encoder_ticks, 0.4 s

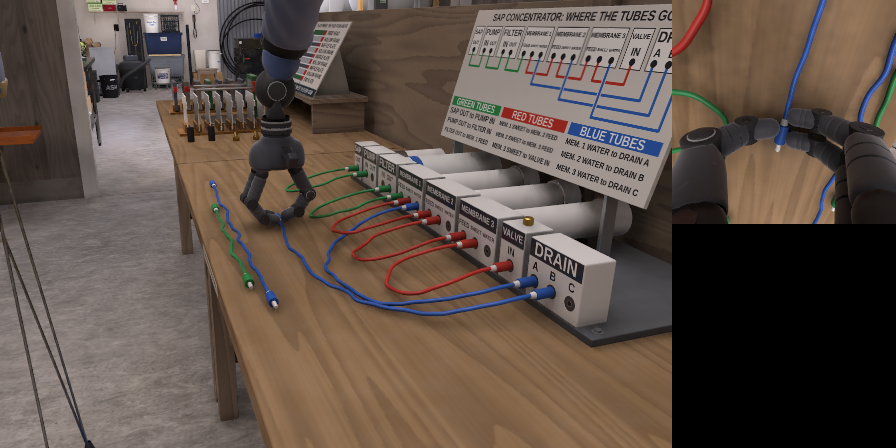R joints 90 46 -121 117 -61 -13 -13, 606 -257 7, 0 2 -100, -99 17 0, 7, tips 0 -17 159, 15 12 160, -15 13 161. Torso joints 831. Base. Camera 63 -1278 391, 53 79 -32, 83 -56 0
3076,2572,672,3376,1354,1899,1896,7,0,-17,159,15,12,160,-15,13,161,831,0,0,2048

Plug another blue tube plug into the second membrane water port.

3076,2572,672,3376,1354,1899,1896,4,0,-18,159,15,4,161,-15,13,160,831,0,0,2048
